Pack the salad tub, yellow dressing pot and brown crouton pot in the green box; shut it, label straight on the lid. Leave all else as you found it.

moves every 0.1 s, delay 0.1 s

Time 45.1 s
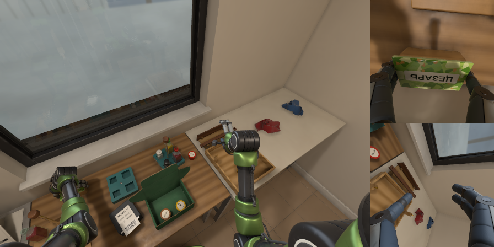C547 R544646375490542590496409542079t500451646i512547647m488547647e552657262 L337730333489598517413499451126t500572646i512427647m488430647e413647271

L507479500501501500500i500507502
L513468500501502500500t500491502i500508502
L526463501500505500500
L540462502500508500500
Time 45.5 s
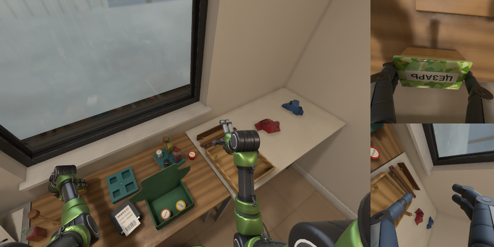C547 R544646375490542590496409542079t500451646i512547647m488547647e552657262 L339725333489598518413500451123t500571647i512430648m488432648e416648269

L554465503500510500500t500491503i500505502m500509502
L563468503500512500500
L568470504500513500500
L570472503500514500500
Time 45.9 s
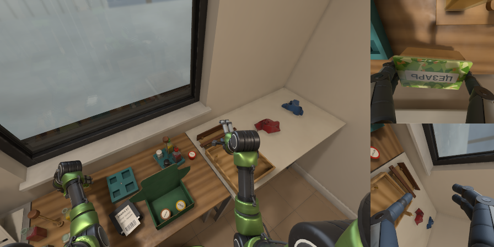C547 R544646375490542590496409542079t500451646i512547647m488547647e552657262 L356713335491598519408499461122t500571646i512430648m488433648e428654259

L571473504500514499500
L571473504500514499500
L570473504500514499500
L570473504500514499500
